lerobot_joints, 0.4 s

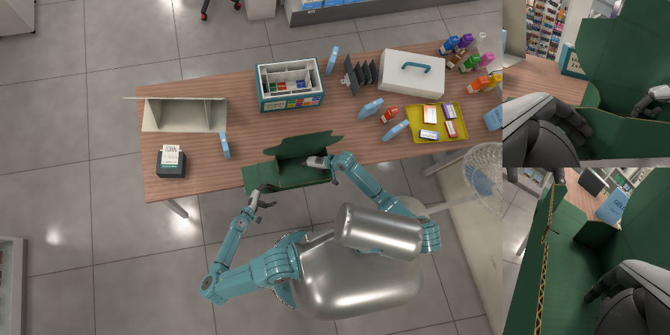R joints 28 14 -35 99 35 -71 -18, 461 -39 796, 1 1 -100, 56 83 2, 49, tips 15 1 124, 15 86 125, 6 44 72. L joints -12 51 -23 111 116 -13 -15, 364 172 818, 6 -87 -48, -100 -4 -5, 50, tips 15 -14 124, 21 -80 125, 4 -78 125. Torso joints 303. Base. Camera 71 331 2278, 29 -6 -96, -19 -98 0
{"right_j1.pos": 27.9, "right_j2.pos": 13.8, "right_j3.pos": -35.1, "right_j4.pos": 98.8, "right_j5.pos": 35.4, "right_j6.pos": -71.1, "right_j7.pos": -18.4, "right_grip.pos": 51, "right_thumb_x.pos": 14.9, "right_thumb_y.pos": 0.6, "right_thumb_z.pos": 123.7, "right_index_x.pos": 15.4, "right_index_y.pos": 85.8, "right_index_z.pos": 125.5, "right_middle_x.pos": 6.1, "right_middle_y.pos": 43.7, "right_middle_z.pos": 72.3, "left_j1.pos": -11.6, "left_j2.pos": 51.4, "left_j3.pos": -22.7, "left_j4.pos": 111.4, "left_j5.pos": 115.9, "left_j6.pos": -13.0, "left_j7.pos": -14.9, "left_grip.pos": 52, "left_thumb_x.pos": 15.0, "left_thumb_y.pos": -14.2, "left_thumb_z.pos": 124.0, "left_index_x.pos": 20.8, "left_index_y.pos": -79.8, "left_index_z.pos": 124.9, "left_middle_x.pos": 3.9, "left_middle_y.pos": -78.4, "left_middle_z.pos": 125.4, "t1.pos": 302.7, "forward.pos": 0.0, "left.pos": 0.0, "turn_left.pos": 0.0}

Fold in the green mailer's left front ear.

{"right_j1.pos": 27.1, "right_j2.pos": 13.7, "right_j3.pos": -35.5, "right_j4.pos": 96.3, "right_j5.pos": 35.0, "right_j6.pos": -69.3, "right_j7.pos": -19.4, "right_grip.pos": 47, "right_thumb_x.pos": 15.2, "right_thumb_y.pos": 5.4, "right_thumb_z.pos": 124.9, "right_index_x.pos": 15.0, "right_index_y.pos": 88.0, "right_index_z.pos": 125.7, "right_middle_x.pos": 6.1, "right_middle_y.pos": 43.7, "right_middle_z.pos": 72.4, "left_j1.pos": 13.1, "left_j2.pos": 58.5, "left_j3.pos": -54.0, "left_j4.pos": 111.4, "left_j5.pos": 113.5, "left_j6.pos": 6.4, "left_j7.pos": -2.3, "left_grip.pos": 52, "left_thumb_x.pos": 15.1, "left_thumb_y.pos": -14.0, "left_thumb_z.pos": 123.7, "left_index_x.pos": 20.7, "left_index_y.pos": -79.0, "left_index_z.pos": 125.8, "left_middle_x.pos": 3.9, "left_middle_y.pos": -79.6, "left_middle_z.pos": 124.7, "t1.pos": 301.7, "forward.pos": 0.0, "left.pos": 0.0, "turn_left.pos": 0.0}
